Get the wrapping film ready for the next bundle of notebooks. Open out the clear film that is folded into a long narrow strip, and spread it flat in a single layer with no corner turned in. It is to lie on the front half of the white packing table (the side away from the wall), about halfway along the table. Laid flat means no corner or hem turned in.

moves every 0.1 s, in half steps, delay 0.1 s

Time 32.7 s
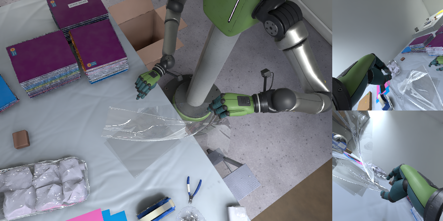C567 R498777383450560437463420452024t515520624i515574625m507543575r490540566l479539560e537760511 L558698337447585499585553502000t513460625i517449626m507455563r490457556l478458551e672715357

R500502500
hold
hold
hold
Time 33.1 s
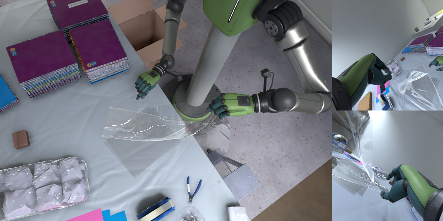C567 R498777384450560438463420452024t515520624i515574625m507543575r490540566l479539560e537760511 L558698337447585499585553502000t513460625i517449626m507455563r490457556l478458551e672715357

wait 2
R500500492
R502502483
R504506470e494498470
R506506461498498499500
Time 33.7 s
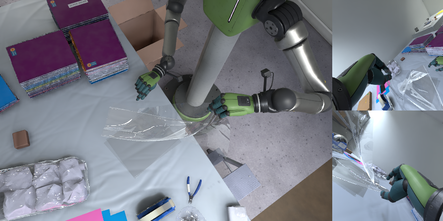C567 R498777382450560438463420452024t515520624i515574625m507543575r490540566l479539560e537760509 L558698337447585499585553502000t513460625i517449626m507455563r490457556l478458551e672715357

R503504458
R503506458
R498504461500498500500
R495502466
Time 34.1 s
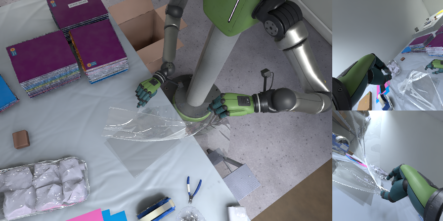C567 R499779373451560436463420453024t515520624i515574625m507543575r490540566l479539560e536760500 L558698337447585499585553502000t513460625i517449626m507455563r490457556l478458551e672715357

R492500469
R490500470502498499500
R482500478
R475498490
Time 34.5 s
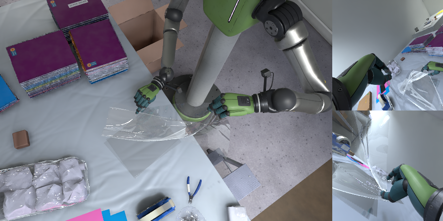C567 R497779366452560436464420452024t515520624i515574625m507543575r490540566l479539560e535758493 L558698337447585499585553502000t513460625i517449626m507455563r490457556l478458551e672715357

R469498500
R466500503
R462498504
R462498504
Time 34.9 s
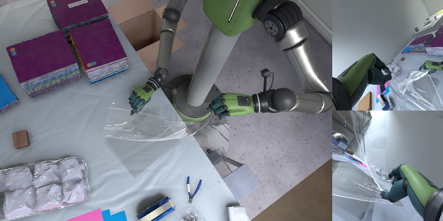C567 R491779365452560436464420452024t515520624i515574625m507543575r490540566l479539560e531757492 L558698337447585499585553502000t513460625i517449626m507455563r490457556l478458551e672715357

R464498505
R462498506
R462498506
R464498505
